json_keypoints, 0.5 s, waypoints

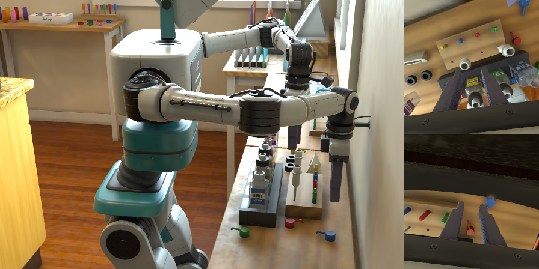R 528 -151 107, 0 0 -100, -8 -100 0, 32. L 424 12 180, -1 -1 -100, -25 -97 1, 40. Base. Camera 350 -1473 815, -12 92 -38, 99 12 -2
{"right": {"points": [527.8, -150.5, 226.7, 530.2, -124.8, 106.6, 526.0, -176.5, 106.7]}, "left": {"points": [424.9, 12.2, 299.8, 416.3, -17.5, 180.1, 431.4, 40.7, 179.6]}, "base": [0.0, 0.0, 0.000]}

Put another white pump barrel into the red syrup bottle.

{"right": {"points": [527.6, -150.4, 226.3, 530.0, -124.6, 106.3, 525.8, -176.3, 106.4]}, "left": {"points": [440.3, 21.9, 291.4, 437.5, -8.5, 171.5, 442.1, 51.5, 171.3]}}
